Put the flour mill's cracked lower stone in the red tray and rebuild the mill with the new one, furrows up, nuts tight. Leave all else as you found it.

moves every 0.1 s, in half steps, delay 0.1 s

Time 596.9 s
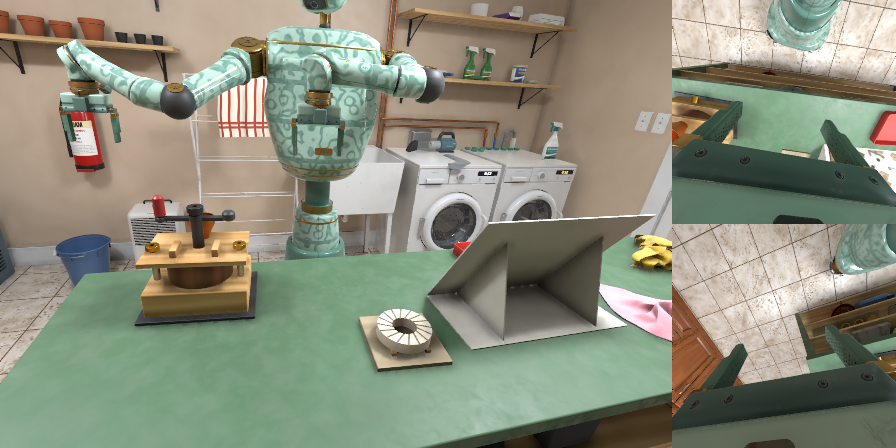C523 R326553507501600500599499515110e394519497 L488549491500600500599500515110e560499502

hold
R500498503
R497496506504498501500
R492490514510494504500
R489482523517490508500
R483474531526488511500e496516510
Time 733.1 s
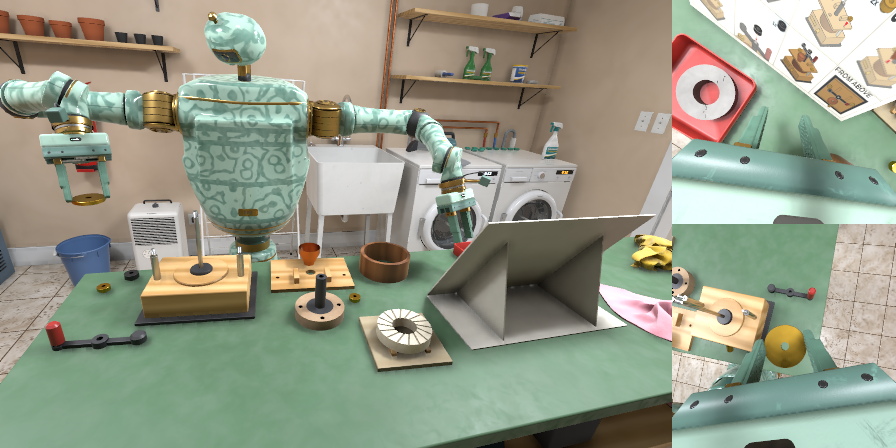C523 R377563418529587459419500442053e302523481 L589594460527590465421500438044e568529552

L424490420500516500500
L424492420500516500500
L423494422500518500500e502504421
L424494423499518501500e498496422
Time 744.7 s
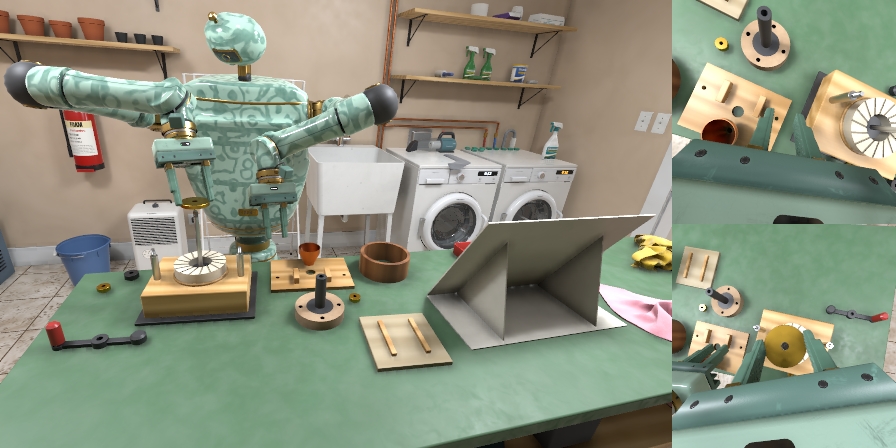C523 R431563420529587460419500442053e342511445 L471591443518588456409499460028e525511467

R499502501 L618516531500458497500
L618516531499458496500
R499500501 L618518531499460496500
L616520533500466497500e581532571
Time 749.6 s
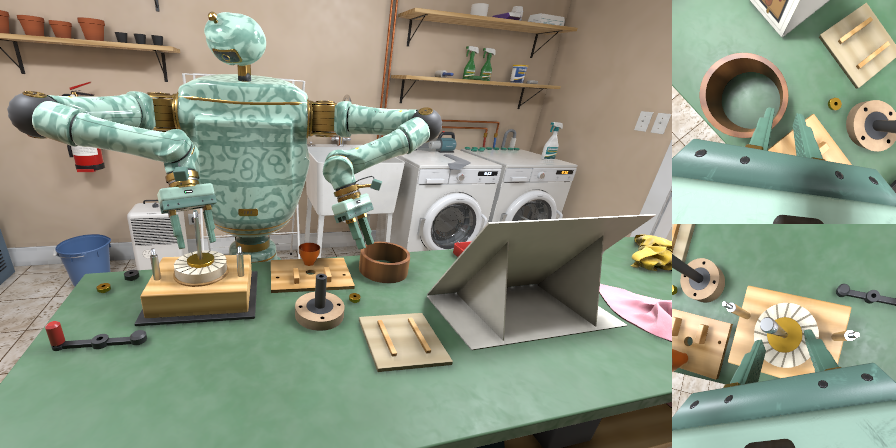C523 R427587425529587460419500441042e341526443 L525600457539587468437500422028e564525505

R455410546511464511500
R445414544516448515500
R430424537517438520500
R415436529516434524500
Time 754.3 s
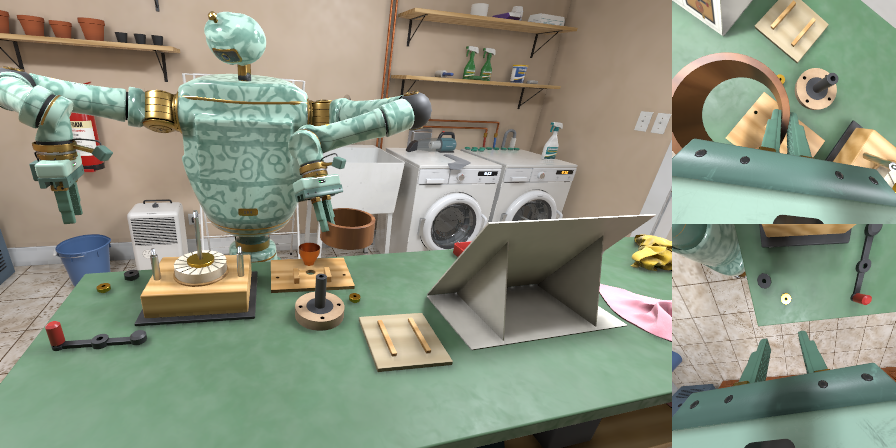C523 R363576423500600500535500407040e309515471 L497583443529587460419500442010e550515485

L411450477500528500500
L411452477500528500500
L411454477500528500500
L409454478500528500500
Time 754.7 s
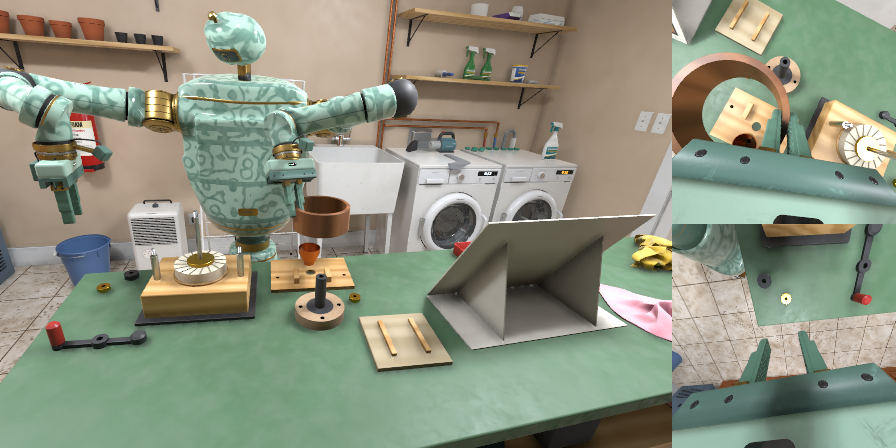C523 R363576423500600500535500407040e309515471 L476572438519587454407501462010e535506474

L411454480499528501500
L409454478499528501500
L409456478500528500500
L409458478500528500500
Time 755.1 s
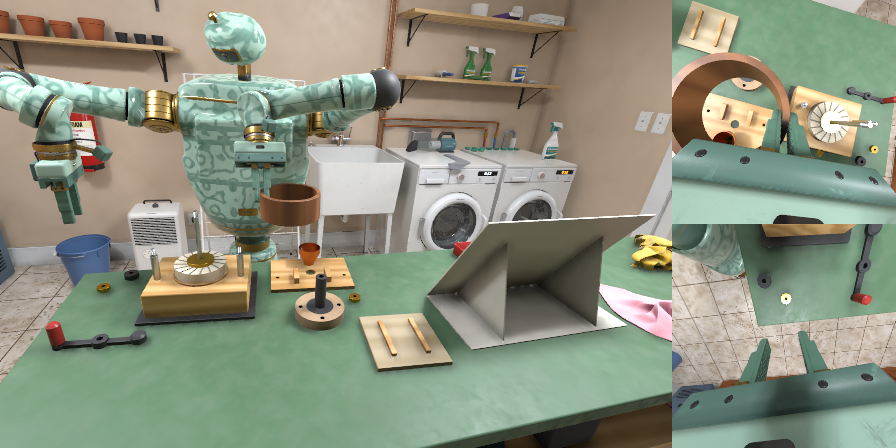C523 R363576423500600500535500407040e309515471 L459564434511587451402500479010e526503470

L408460477499528501500
L408462477499528501500
L405464477499524501500
L401464475499522501500
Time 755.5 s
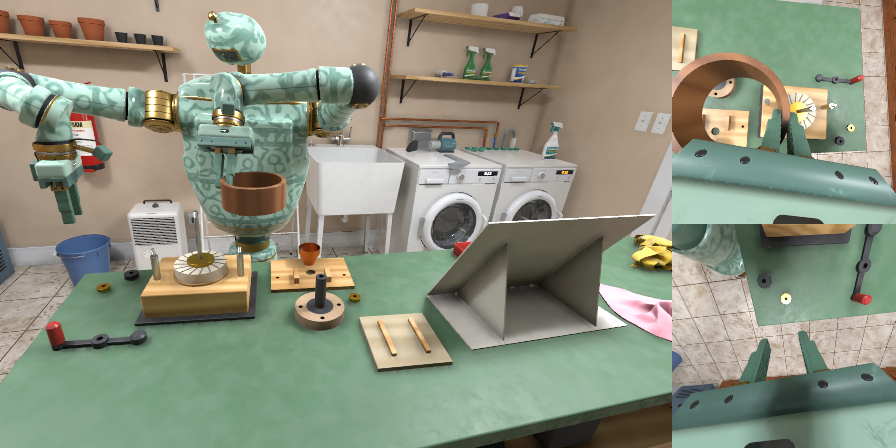C523 R363576423500600500535500407040e309515471 L439556429501587451400500499010e513502465

L395470476500518500500
L397482474499512499500
L415506478497506500500
L440532484
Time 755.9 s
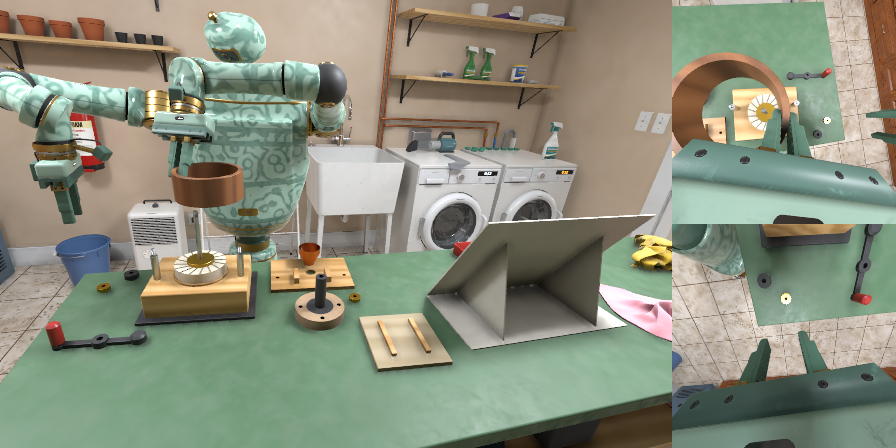C523 R362576423500600500535500407040e309515471 L416552424495587451401501510010e490504462

L472554492
L493570496
L504576499
L503578500500500500500
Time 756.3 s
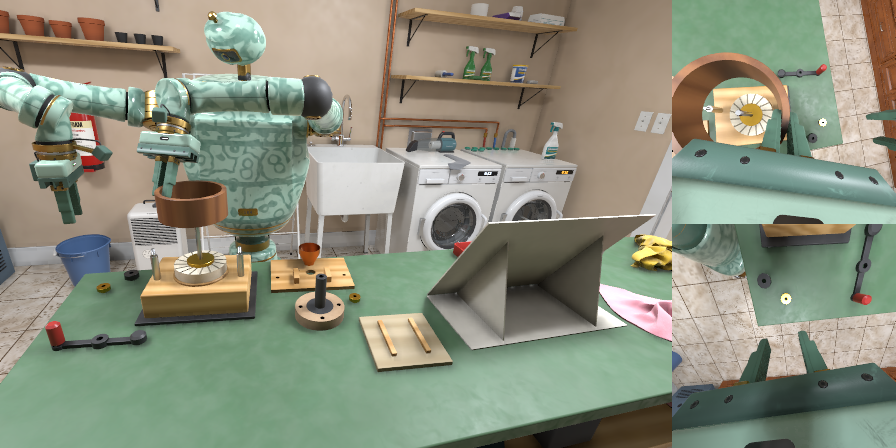C523 R363576423500600500536500407040e309515471 L412564422495587451401500511010e486510460

L501576501
L501572501
L501560501
L501544501
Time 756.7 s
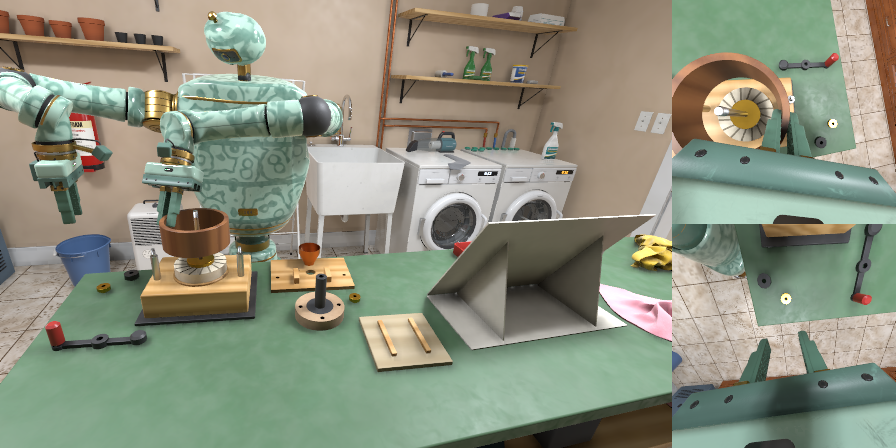C523 R363576423500600500535500407040e309515471 L412580423494587451401500511010e486520458

L501524501
L501510501
hold
L501500501
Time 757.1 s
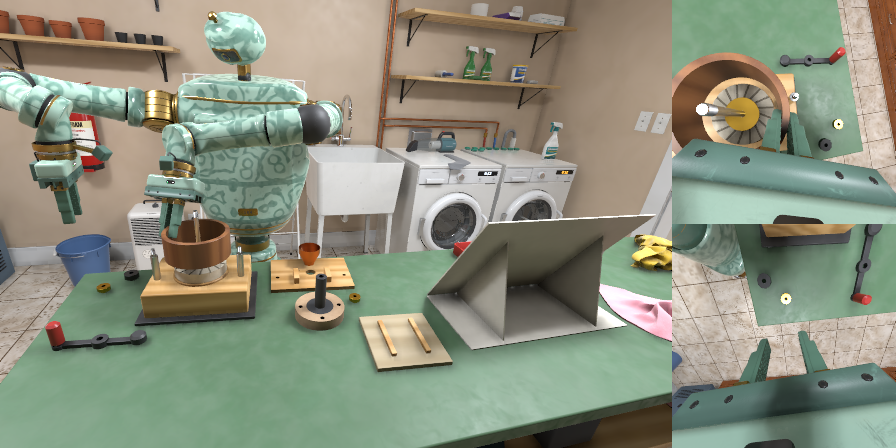C523 R363576423500600500535500407040e309515471 L412585422494587451401500511010e486524458

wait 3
L501504501
L501510501499500499500
L501520501
L501528501
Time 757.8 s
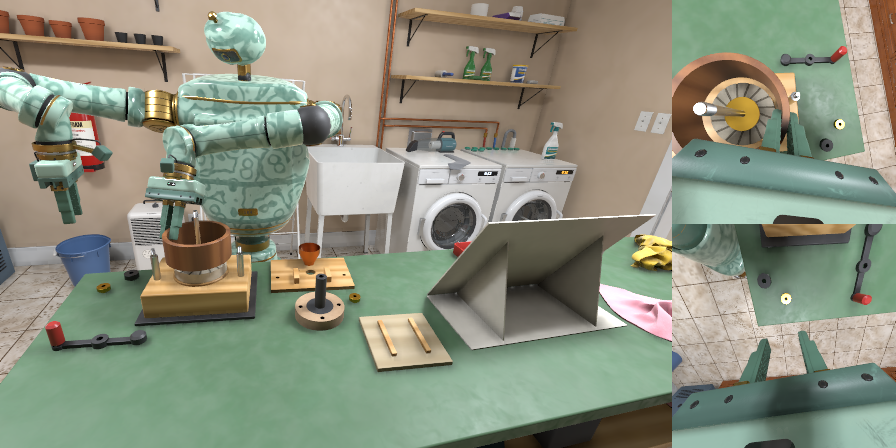C523 R363576423500600500535500407040e309515471 L412586422495587450401500511010e486525458

L501540501
L501546501
L500534500
L501518501
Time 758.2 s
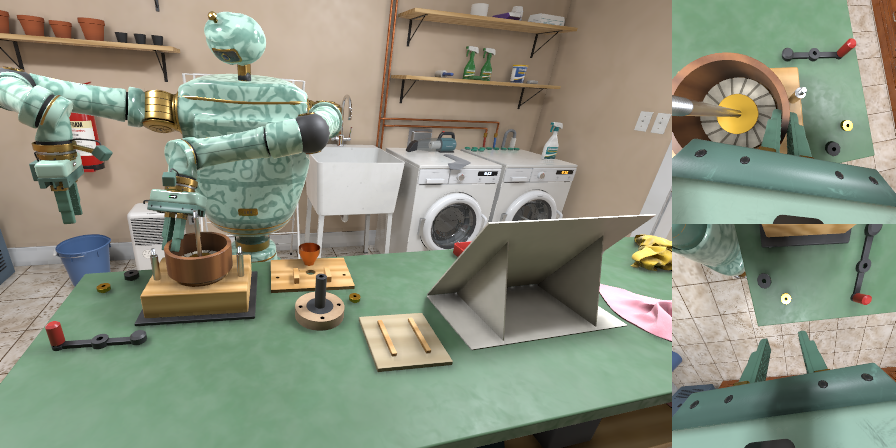C523 R363576423500600500535500407040e309515471 L412595422495587450401500511010e485531458

L501506501
hold
hold
L500502503500500500518
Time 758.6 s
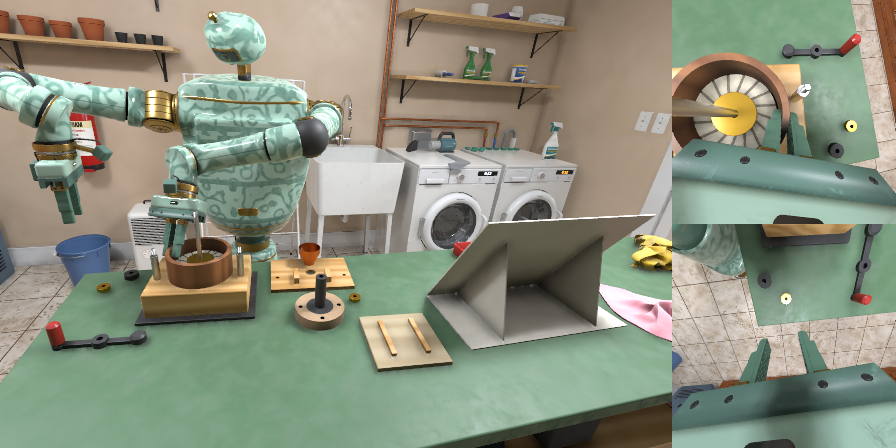C523 R363576423500600500535500407040e309515471 L412596422495587450401500511010e485531458

hold
hold
hold
hold
L501488504
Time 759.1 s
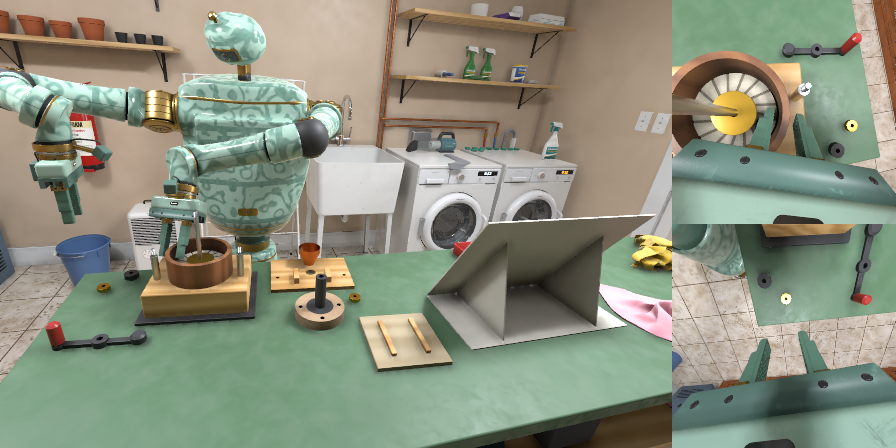C523 R363576423500600500535500407040e309515471 L412597423494587450401500511028e485531458

L502476513
L502456524
L506444531501500499517
L527444535
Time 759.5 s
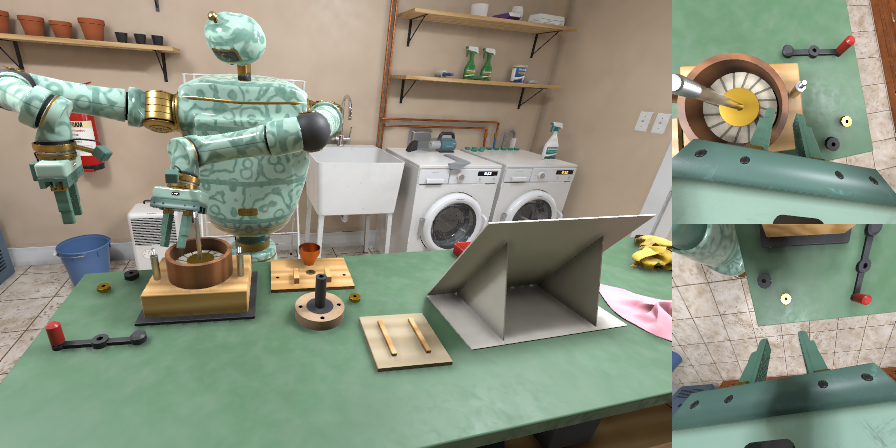C523 R363576423500600500535500407040e309515471 L413590426494587450401500511028e486528458

L553452532504498499500
L579466525508494500500e576472505
L599480516516492498500
L609490509521488498500
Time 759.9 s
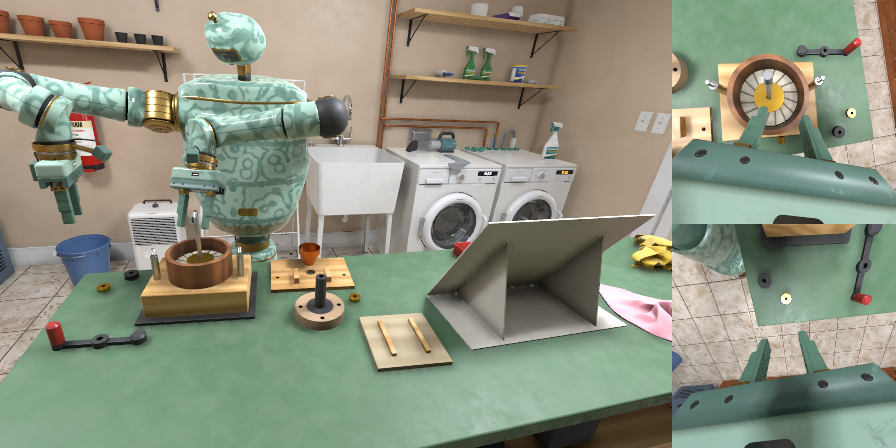C523 R363576423500600500535500407040e309515471 L425581432496589454400500509045e496519458

L610494502524488498500
L610500496524488498500
L609502489523488500500
L609506483523486500500
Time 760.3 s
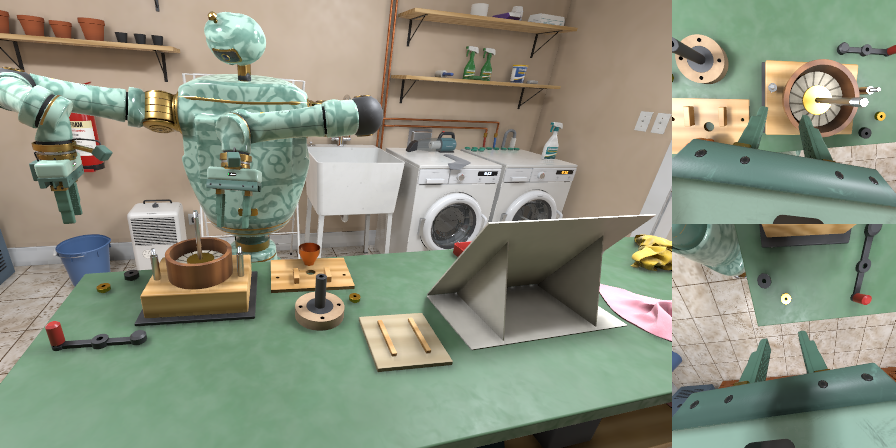C523 R363576423500600500535500407040e309516471 L448581431500595468400500501045e516518462

L607506479524486501500
L604508474524488501500
L603510469524488501500
L599514465521488501500
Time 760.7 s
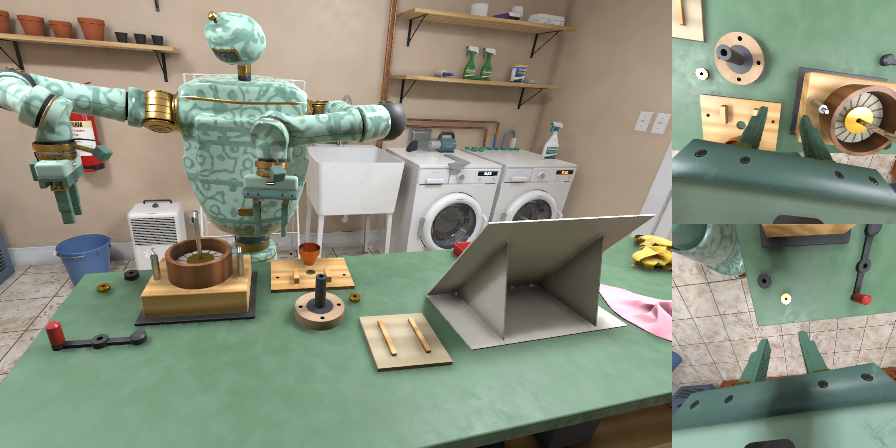C523 R363576423500600500535500407040e309516471 L473582425501599487400500490045e534521470

L596518462521488501500
L590524457516490501500
L583530455510494501500
L560534464
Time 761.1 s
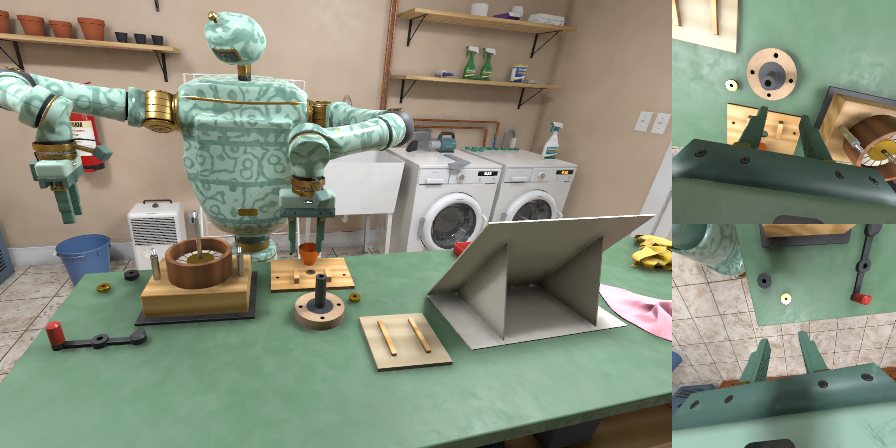C523 R363576423500600500535500407040e309516471 L490587417500600499401500484045e537525472

L538534476501498499500
L517524486
L504510496
L500502500
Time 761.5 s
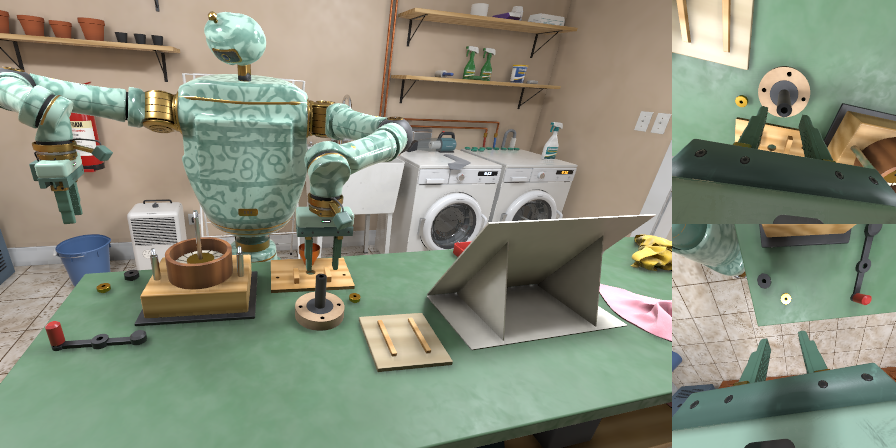C523 R363576423500600500535500407040e309516471 L497593412500600500401500483045e537530472

hold
hold
hold
L499512501
L499528501
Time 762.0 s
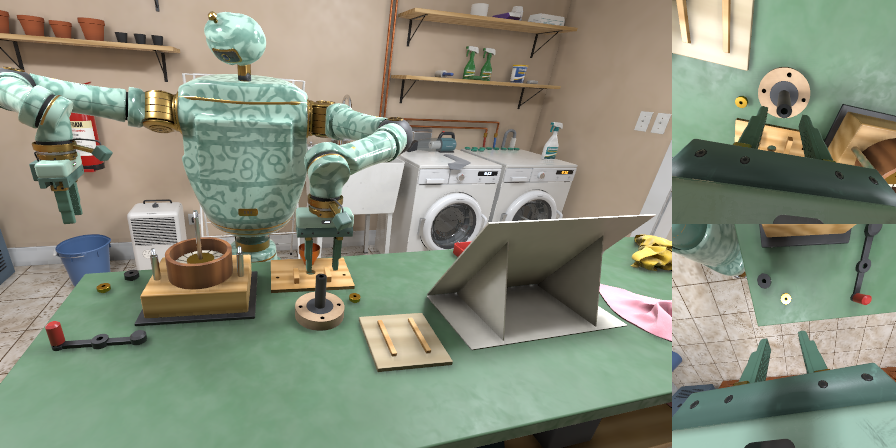C523 R363576423500600500535500407040e309516471 L497593412500600500402500483045e537530472

L501548501
L501560501
L499564501
L500556500
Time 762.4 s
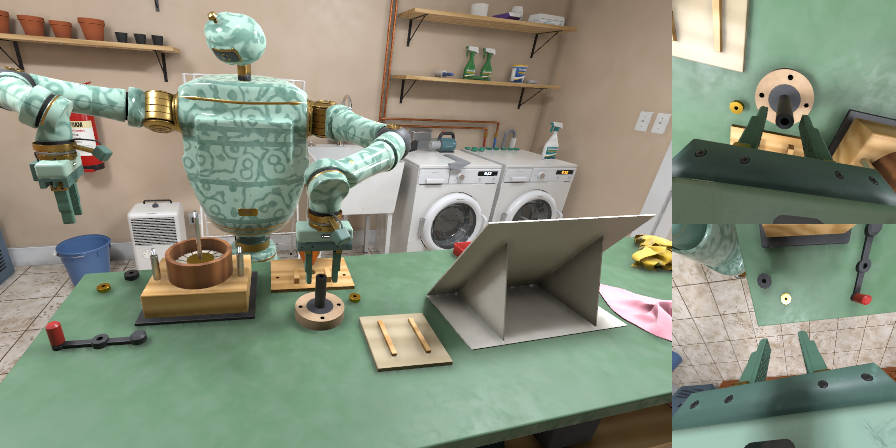C523 R363576423500600500535500407040e309516471 L497604412500600500401500483045e536537472

L501538501
L501516501
L500502500
L500500500
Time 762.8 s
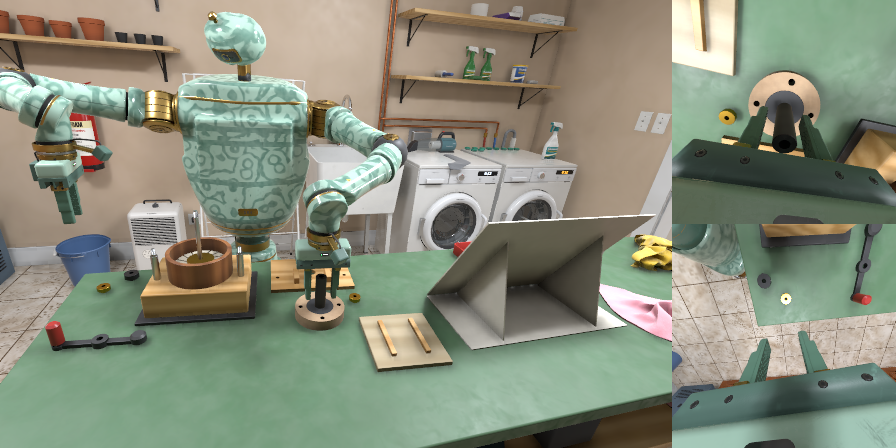C523 R363576423500600500535500407040e309516471 L497611412500600500401500483045e535540472

L500500500500500500460
L501500501500500500460
L500498503500500500470
hold
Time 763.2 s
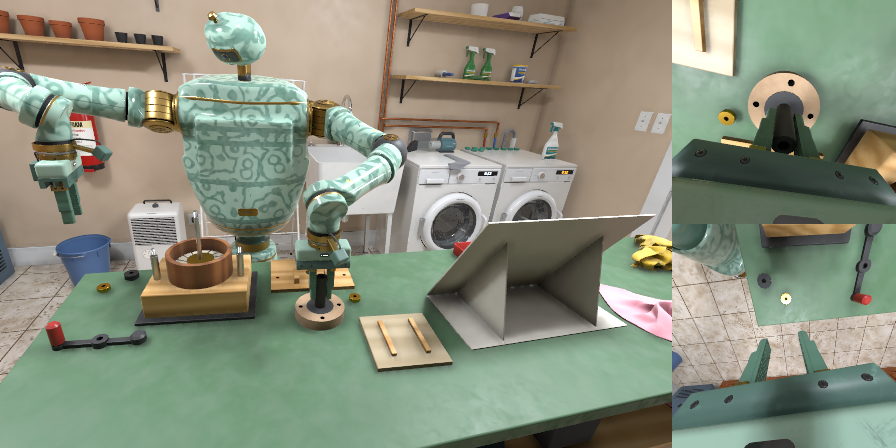C523 R363576422500600500535500406040e309516471 L497611412500600500401500483024e535541472

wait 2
L500484500
L497468500
L487436502
L472412506e500446494
